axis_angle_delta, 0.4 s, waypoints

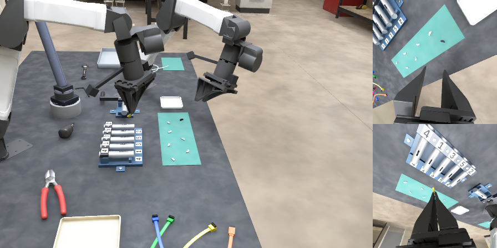R 329 -35 128, 7 23 -97, -100 7 -6, 3. L 413 211 102, -14 -34 -93, 13 93 -36, 40. Camera 926 -707 588, -46 74 -49, 84 55 5

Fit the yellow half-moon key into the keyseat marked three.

right position: -0.6 -0.4 -1.2; rotation: -0.19 0.21 -0.96 26.6; gripper: 0.0
left position: 0.0 0.4 -0.1; rotation: 0.93 -0.30 0.21 0.8
